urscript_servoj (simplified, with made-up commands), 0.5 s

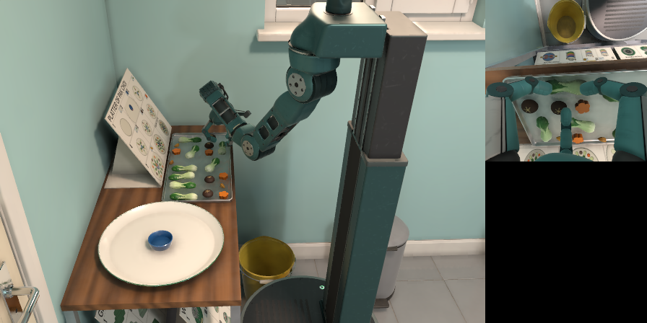R joints 52 29 89 -38 -100 -122, 315 -406 34, 0 0 -100, 54 84 0, 48, tips 0 -32 137, 28 16 136, -28 16 137. Torso joints 601. Base. Camera 300 1148 935, -3 -84 -54, -100 3 1
servoj([0.9026, 0.5025, 1.5573, -0.6670, -1.7516, -2.1286])
rq_move(173)
set_thumb([0.000, -0.032, 0.137])
set_index([0.028, 0.016, 0.136])
set_middle([-0.028, 0.016, 0.137])
set_torso([0.601])
set_base([0.000, 0.000, 0.0000])

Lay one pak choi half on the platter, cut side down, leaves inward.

servoj([0.8930, 0.4863, 1.4773, -0.6623, -1.6823, -2.0593])
set_base([0.000, 0.000, 0.0002])
